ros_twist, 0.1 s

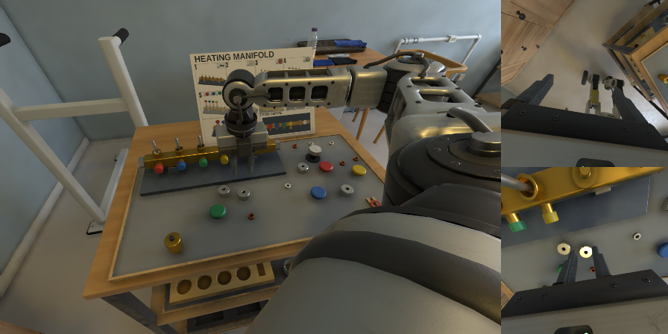R 386 -336 890, 0 1 -100, -57 -82 -1, 28. L 364 275 1073, 0 0 -100, 0 -100 0, 110. Base. Head -47 43. Camera 97 -60 1272, 50 -53 -69, -73 -69 0

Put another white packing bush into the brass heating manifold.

right_twist: {linear: {x: -0.174, y: -0.185, z: -0.080}, angular: {x: 0.00, y: 0.00, z: 0.00}}
right_gripper: {position: 0.028}
left_twist: {linear: {x: 0.000, y: 0.000, z: 0.000}, angular: {x: 0.00, y: 0.00, z: 0.00}}
left_gripper: {position: 0.110}
cmd_vel: {linear: {x: 0.000, y: 0.000}, angular: {z: 0.00}}
head: {pan: 0.00, tilt: 0.00}
